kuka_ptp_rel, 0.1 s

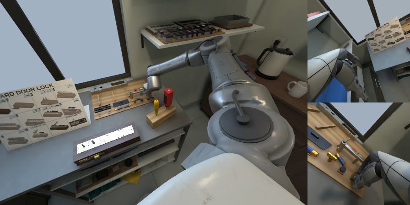R joints 69 70 -95 87 -137 41 -104, 662 -436 43, 3 -11 -99, 97 -24 6, 0, tips 18 41 122, 19 60 124, 7 47 72, -11 45 64. L joints -16 86 59 129 95 -95 32, 405 513 466, 0 0 -100, -100 0 0, 104, tips 9 10 133, 25 -112 135, 7 -113 135, -11 -113 131. Torso joints 721. Base. Head -39 46. Camera 117 -50 661, 54 -44 -72, -63 -78 0

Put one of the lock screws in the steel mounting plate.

R: PTP_REL {A1 0.41, A2 0.29, A3 0.06, A4 0.36, A5 0.48, A6 0.31, A7 -0.37}
